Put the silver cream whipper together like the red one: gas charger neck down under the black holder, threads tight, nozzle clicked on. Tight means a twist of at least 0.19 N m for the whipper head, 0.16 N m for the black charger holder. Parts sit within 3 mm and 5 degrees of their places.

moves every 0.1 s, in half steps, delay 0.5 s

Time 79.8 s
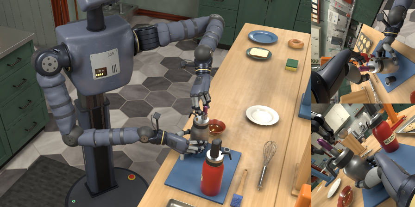C536 R546748529585518549550499413072t515506625i520596627m504591625r487591622l472592608e412752538 L549713531537589475555501583039t515480624i524427625m507427626r490459564l478461558e568670641

L495478504t500504500i500496500m500496500
L500464500504498501500t500506500i500494500m500494500
L511458495508494503500t500505500
L536478487512484511500
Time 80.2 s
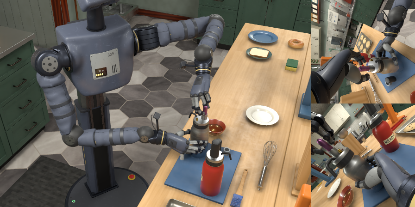C536 R546748529585518549550499413072t515506625i520596627m504591625r487590622l472592608e412752538 L549713531537589475555501583039t515480624i524427625m507426626r490459566l479461560e568670641

L559506478516476519500e512476448
L564538486515474528500e509486455
L557564499511474532500
L544586511509476533500
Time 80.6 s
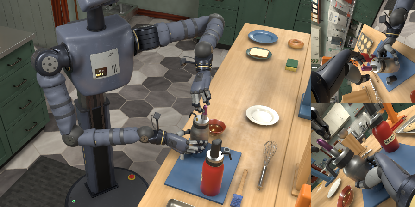C536 R546748529585518549550499413072t515506625i520596627m504591625r487590622l472592608e412752538 L550707531537590477554499584047t515484625i524422625m507422626r490459566l479461560e569668639

L531600515506480529500
L520606514504486522500
L509608511502490514500
L503598507501494508500e508512464
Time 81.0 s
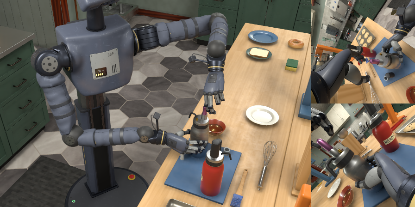C536 R546748529585518549550499413072t515506625i520596627m504591625r487590622l472592608e412751538 L562711528523597493539498592050t515485625i524421625m507421626r490459566l479461560e570667635

L498580503499496504500e508508464
L496552502
L495530504500500500500
L495512504
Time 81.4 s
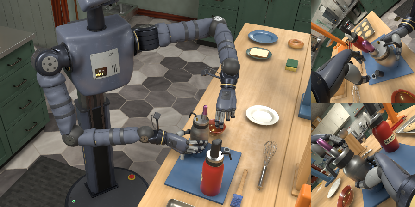C536 R546748529585518549550499413072t515506625i520596627m504591625r487590622l472592608e412751538 L568730531504600499528500596050t515486625i524421625m507421626r490459566l479461560e570671635

L496502502
hold
hold
hold
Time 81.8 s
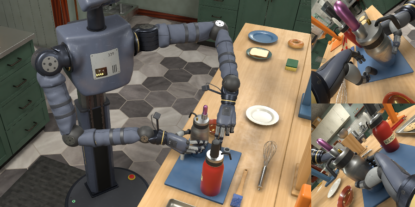C536 R546748529585518549550499413072t515506625i520596627m504591625r487590622l472592608e412752538 L569748531500600500524500597050t515486625i524421625m507421626r490459566l479461560e571674632

hold
L496510502t500493500i500505500m500505500
L496520502
L496528502501498498500i500505500m500506500
L498532503t500495500i500505500m500506500
L496528502t500496500i500505500m500506500
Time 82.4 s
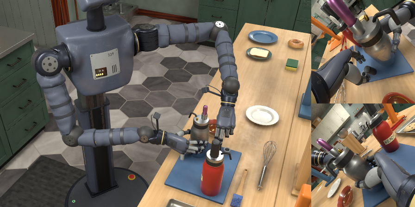C536 R546748529585518549550499413072t515506625i520596627m504591625r487590622l472592608e412752538 L568749531499600500524500597050t515486625i524421625m507421626r490459566l479461560e571674632

L495520504t500496500i500505500m500506500
L496508502t500496500i500505500m500506500
Lt500495500i500505500m500506500
L496500502t500495500i500505500m500506500
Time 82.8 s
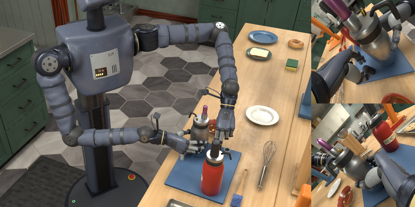C536 R546748529585518549550499413072t515506625i520596627m504591625r487590622l472592608e412752538 L568753531500600500524500597039t515479625i524425625m507426626r490459566l479461560e571674630

Lt500500499i500505500m500501499
Lt500500499i500505500
Lt501490498i499502499m499505498l500500499
Lt502482496i499504498m499509497r500500497l500500497
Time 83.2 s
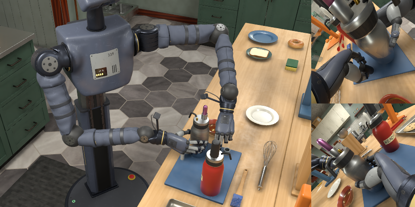C536 R546748529585518549550499413072t515506625i520596627m504591625r487590622l472592608e412752538 L569758531500600500524500597027t515475625i524432625m507434626r490459566l479461560e572676629

Lt502481496i499504498
L496498502t501484496i499506498r500500497
L496488502i499507498r500500497l501499498
L496470502m500509497l501499498
